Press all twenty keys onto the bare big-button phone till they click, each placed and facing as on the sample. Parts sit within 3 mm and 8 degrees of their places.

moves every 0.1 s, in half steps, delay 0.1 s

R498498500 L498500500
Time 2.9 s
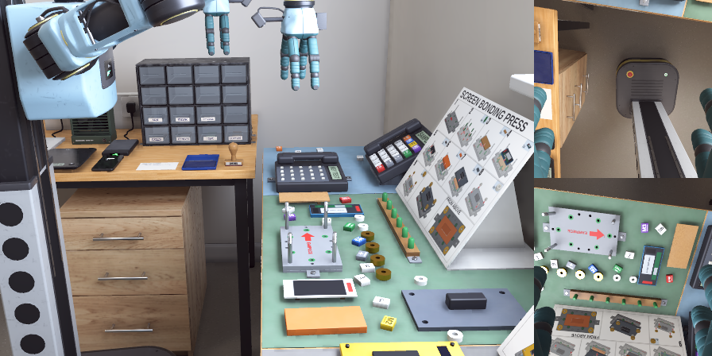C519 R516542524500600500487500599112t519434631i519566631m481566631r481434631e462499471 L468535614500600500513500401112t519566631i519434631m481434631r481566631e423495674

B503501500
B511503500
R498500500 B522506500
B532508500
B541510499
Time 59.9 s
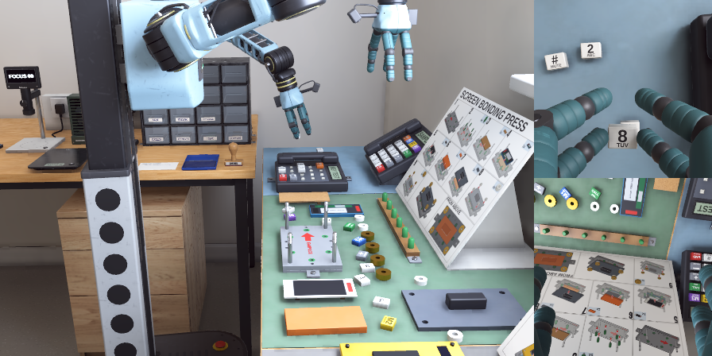C519 R564542544500600500487500599112t519434631i519566631m481566631r481434631e511499491 L525601649531595498492500400016t519517630i519484630m481480631r481519630e459524706

L479494335500492500500
L479502335500492500500e644514404
L477510335498492500500e636518387
L478526351498494500500
L482550377498494500500
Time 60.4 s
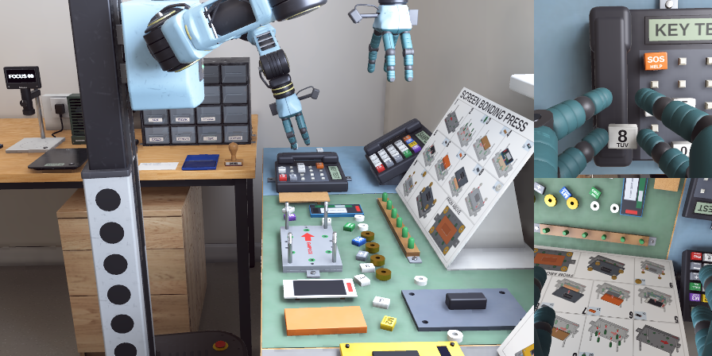C519 R564542544500600500487500599112t519434631i519566631m481566631r481434631e511499490 L521601613531595501499501400016t519517630i519484630m481481631r481519630e491526685

L487558417
L492552455
L494532483
L498516498
hold
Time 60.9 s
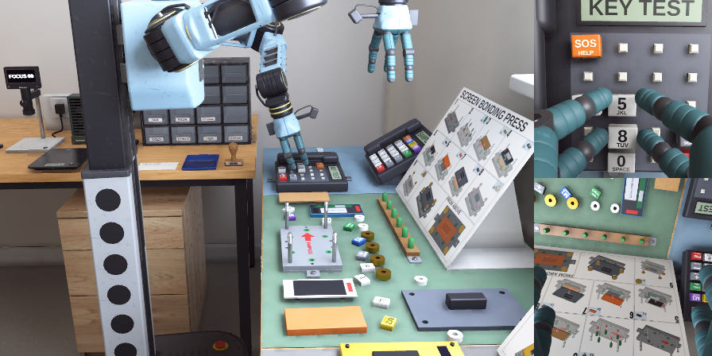C519 R564542544500600500487500599112t519434631i519566631m481566631r481434631e511499490 L520610602531595501501501400016t519517630i519484630m481481631r481519630e499533674

L498502502
hold
hold
R484540475498486509500t500512500i500488500m500488500r500512500 L498502500500500498500t500501500i500499500m500502500r500498500
R472580451496472517500 L496506501499500496500t500503500i500497500m500499500r500501500
R463614428493460524500t500511500i500489500m500489500r500511500 Lt500506501i500494501m500497501r500503501
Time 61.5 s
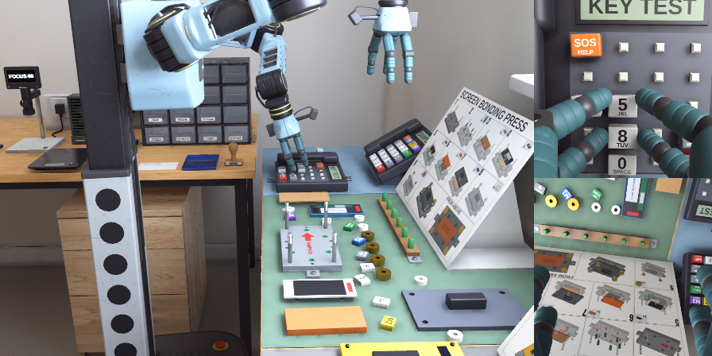C519 R563547541496600499482500598099t519443632i519558632m481558632r481442632e510502488 L520611603531595500500500400018t519517630i519483630m481480631r481520631e498533674

R459626421494456526500t500510499i500490499m500490499r500510499e488550458 Lt500506501i500493501m500496500r500504500
R459628421492454527500t500511500i500490500m500490500r500510500 L498500498500500498500
R458628423489454525500t500511500i500489500m500489500r500511500 L498496500
R458628425487454523500t500512500i500489500m500489500r500511500 L498486500r500501500
R458628425485454524500t500511500i500489500m500489500r500511500 L499468506
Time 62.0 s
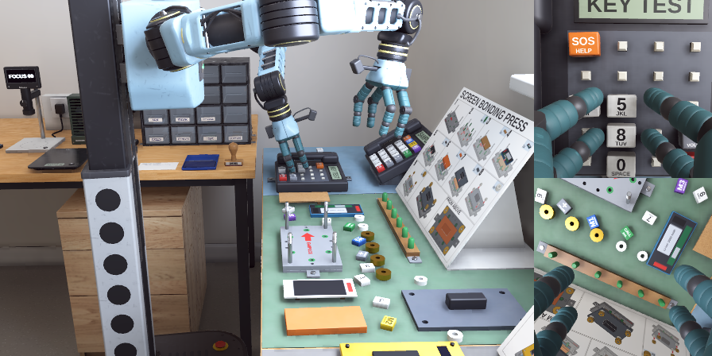C519 R555570526481598491454500589072t519457631i519545631m481545631r481455631e508510481 L519611602532595500500500400030t519523631i519477631m481477631r481523631e498534674

R461628427483456522500t500512500i500489500m500489500r500511500e498542490 L507438529500500502500
R461630427482456520500t500512500i500489500m500489500r500511500e504538499 L511416559501500504500
R462632431482458519500t500512500i500488500m500488500r500512500 L520418598
R463630437481460517500t500505500i500488500m500488500r500512500 L525438626
R468624450485466514500t500506500i500494500m500494500r500506500 L531464645
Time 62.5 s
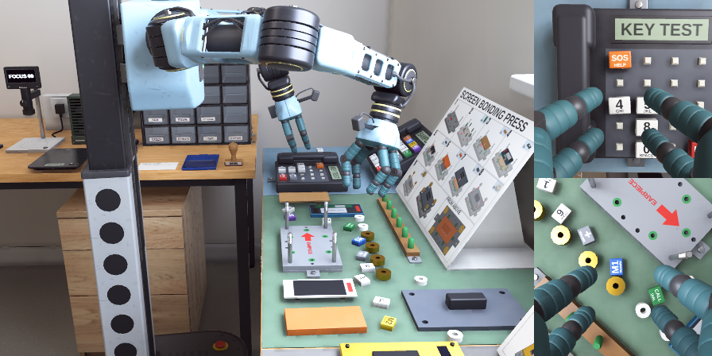C519 R548597510472592473429500571039t519475631i519530632m481530632r481470632e508519479 L522598612531595500500500400030t519523631i519477631m481476631r481523631e493527683

R476610465488474509500i500494500m500494500r500506500 L533482653
R485576479t500504499i500496499m500496499r500504499 L534492656
R491540490t500503499i500495499m500495499r500505499 L532496657e387492563
Rt500500499i500498500m500498500r500502500 L531498655
R498502498t500499500 L530500651
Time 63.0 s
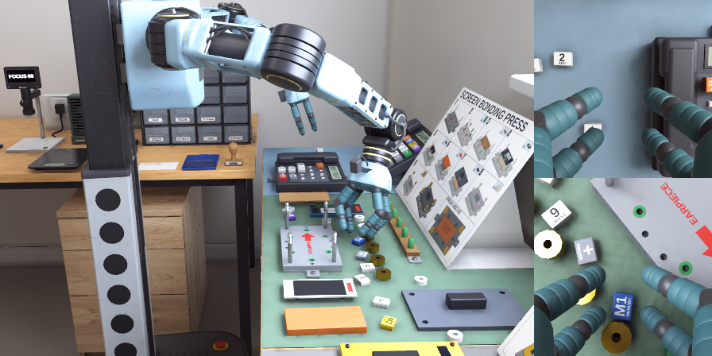C519 R544615504471588462420500560025t519480630i519521631m481521631r481479631e510527482 L530595646531595500500500400030t519523631i519477631m481476631r481523631e466523704

L527506637
L524510614
L515508575
L506504537
L501500512
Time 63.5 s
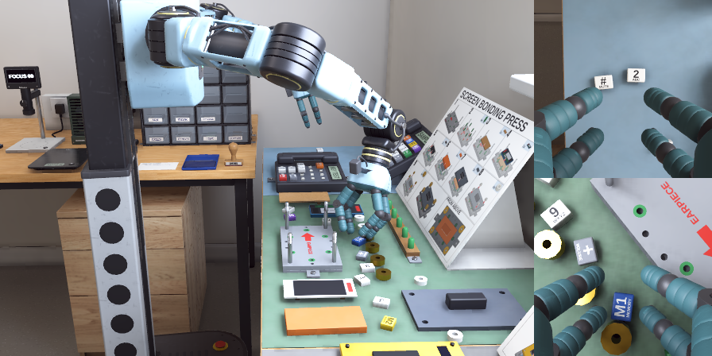C519 R544615504472588462420500560027t519479631i519521631m481521631r481479631e510527482 L534596667531595500500500400030t519523631i519477631m481476631r481523631e455523707

hold
hold
L498500498500500500500
hold
R498498500
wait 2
R498514498
R497528497
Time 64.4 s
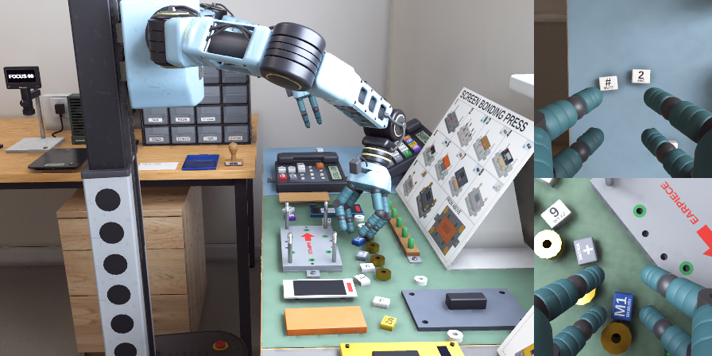C519 R544615504472588463420500560027t519479631i519521631m481521631r481479631e510527482 L534596668531595500500500400030t519523631i519477631m481476631r481523631e455523707

R497528497
hold
hold
hold
hold
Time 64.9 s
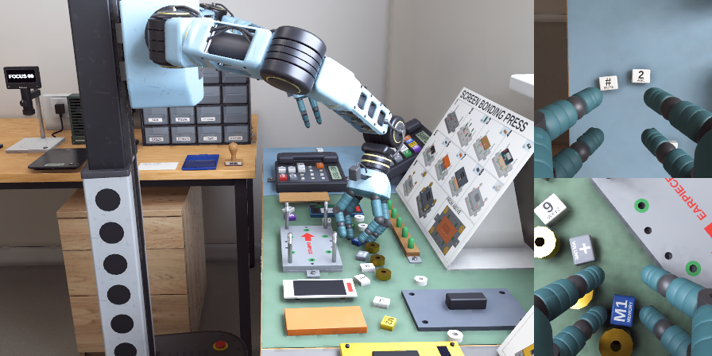C519 R544618504472588462420500560027t519479631i519521631m481521631r481479631e510528482 L534596668531595500500500400030t519523631i519477631m481476631r481523631e455523707

R500502498t500504501i500494500m500495500r500506500
R500500498
R500498498t500504501m500494500
Rt500502499i500496499m500496499r500504499
Rt500503499i500495499m500495499r500505499
Ri500499500m500498500r500502500
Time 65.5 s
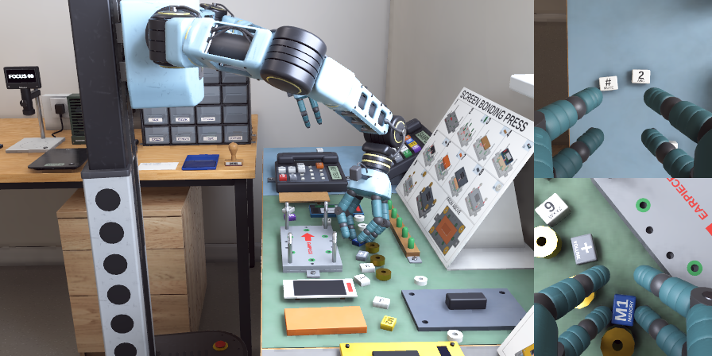C519 R544618504472588463420500560016t519483631i519515631m481517631r481483631e510528482 L534597668531595500500500400030t519523631i519477631m481476631r481523631e455523707

Rm500498500r500502500
hold
R500500500m500497499r500503499
R500494500i500501500
R498482500
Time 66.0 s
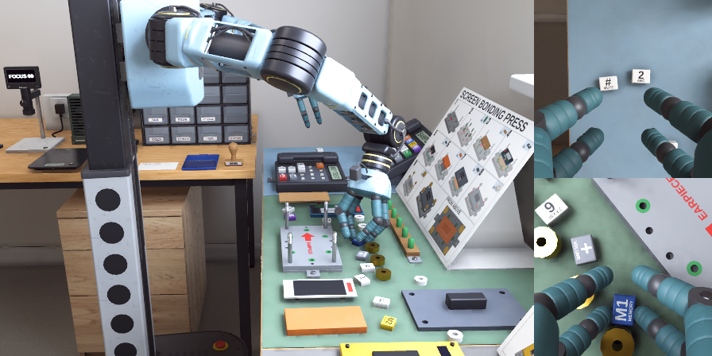C519 R544618504472588462420500560013t519485631i519514631m481516631r481484632e510528482 L534596668531595500500500400030t519523631i519477631m481476631r481523631e455523707

R496460519500496500500m500497499r500503499
R492436553500488500500
R488432593500478500500m500496499r500504499e524472532
R484446627500470500500e540476559 L498498500
R482468646500464500500
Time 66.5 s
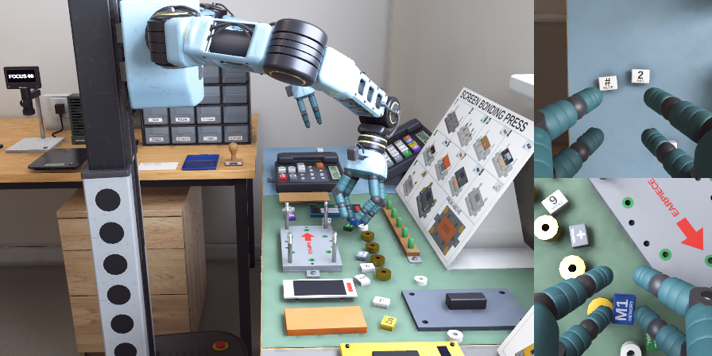C519 R543608516476588460415500552014t519485631i519515631m481516631r481484631e513524486 L534596667531595500500500400030t519523631i519477631m481476631r481523631e455524707

R480486656500462500500m500496499
R481494658500462500500
R481498658500462502500m500495499e543512626
R479500659500464502500r500504499e532512632 Le504496501
R479500659502464500500m500495498r500505498e523514636
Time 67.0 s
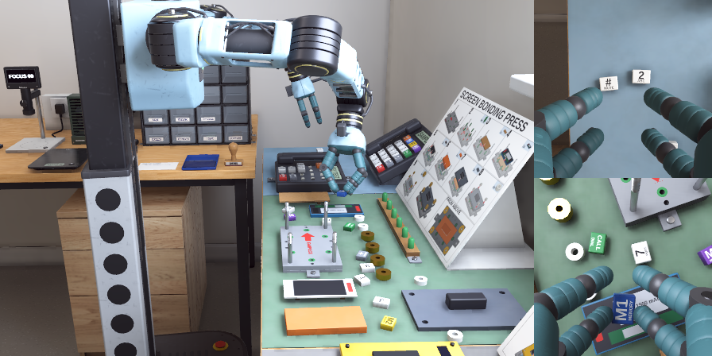C519 R540606548487588454404500528014t519485631i519515631m481516632r481484631e522525508 L534596668531595500500500400030t519523631i519477631m481476631r481523631e454525707

R479500661502462500500e511518639
R481502660502462500500m500495498e498520644 Le504492501
R481500660502462500500
R481498660502462500500
R481502650504464499500m500494498
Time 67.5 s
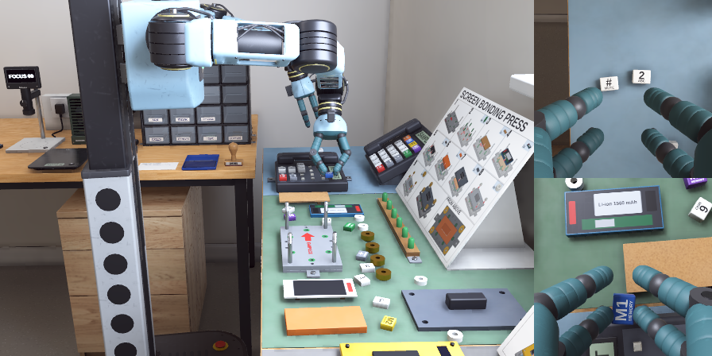C519 R537606581499588452400500502014t519485631i519515631m481516631r481484631e522529538 L534596668531595500500500400030t519523631i519477631m481476631r481523631e455523707

R482508635504468499500
R486510602504476499500r500505498
R493508559502484498500
R497502523502492498500
Rr500506499
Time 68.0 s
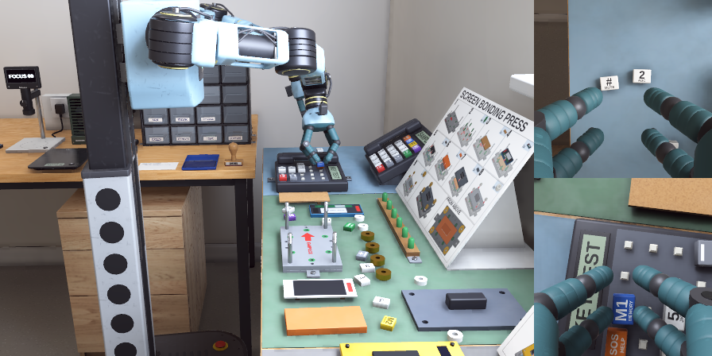C519 R535607600507588453401500486014t519485631i519515631m481516631r481484631e514533556 L534596668531595500500500400030t519523631i519477631m481476631r481523631e455523707

hold
Rm500493498
hold
Rr500506498
R499500496
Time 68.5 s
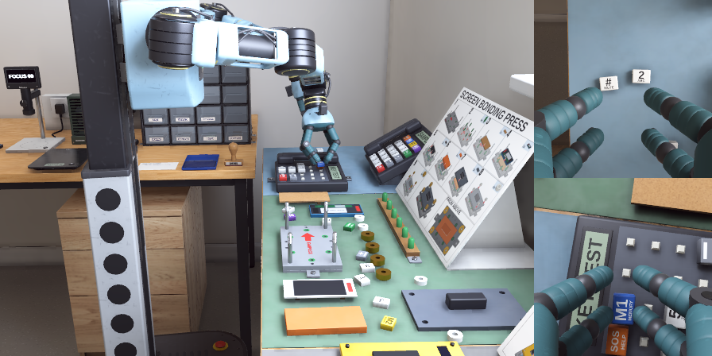C519 R535607601507588454401500485014t519485631i519515631m481516631r481484632e514533556 L534596668531595500500500400030t519523631i519477631m481476631r481523631e455523707

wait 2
R499500496
Rm500493497
R499504496505504503500r500507497
R503512493517510511500
R502518491524514515500e519504465
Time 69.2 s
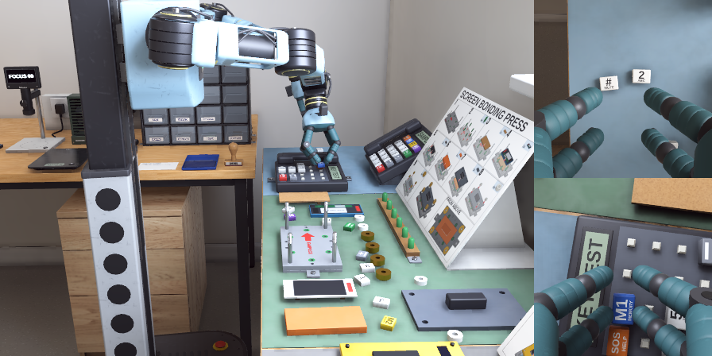C519 R535608600505589456401499487014t519485631i519515631m481516631r481485631e515533554 L534596668531595500500500400030t519523631i519477631m481476631r481523631e455523707

R502518491e514504470
R501512494
Rm500492498
hold
hold
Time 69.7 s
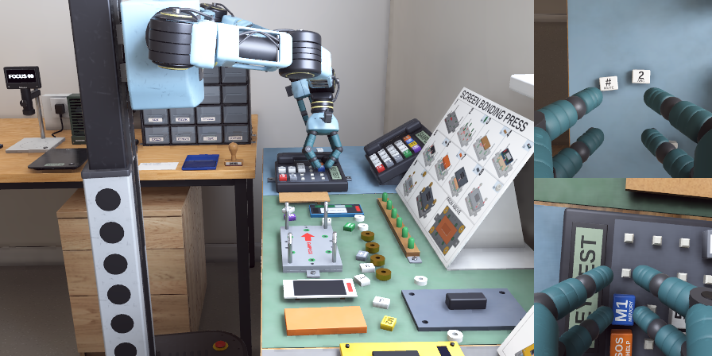C519 R536611600498593463401495491014t519485631i519515631m481516631r481484631e517534550 L534596668531595500500500400030t519523631i519477631m481476631r481523631e455523707

hold
hold
hold
Rt500494501i500505500m500497498r500502499
R500500498t500491501i500509500m500502498r500497499
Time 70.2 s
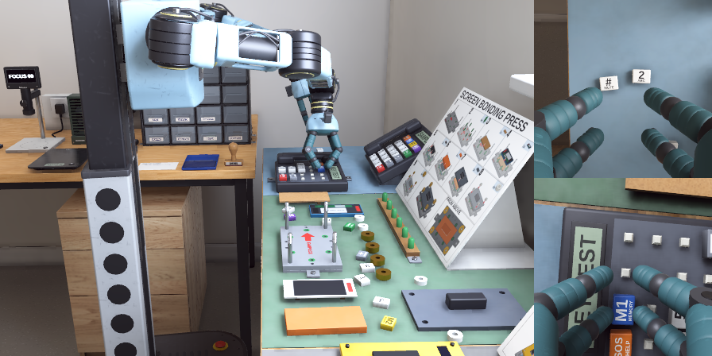C519 R536611600498593463401495491015t519484631i519516631m481516631r481484631e517534550 L534596668531595500500500400030t519523631i519477631m481476631r481523631e455523707

Ri500508500m500503498r500496499
Rt500496500m500504498r500495499
Rm500505500r500495500
R498496498m500505501r500495501
R498486498
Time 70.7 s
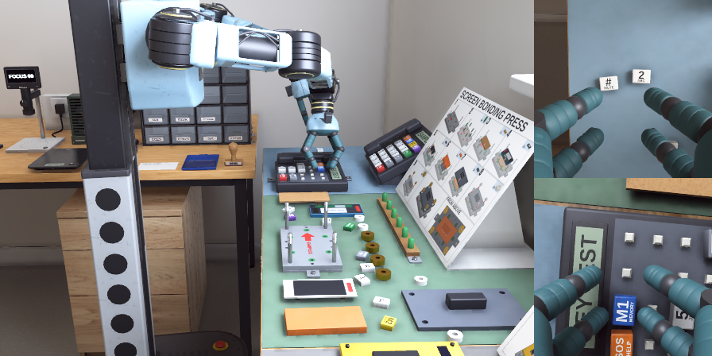C519 R536611600498593463401495491031t519477631i519523631m481520630r481479630e517534550 L534596668531595500500500400030t519523631i519477631m481476631r481523631e455523707

R498468492r500497501
R498434472500506500500
R499408443500514500500m500501501r500499500
R501410403498526498500e535442400
R501432370496534499500e531452374
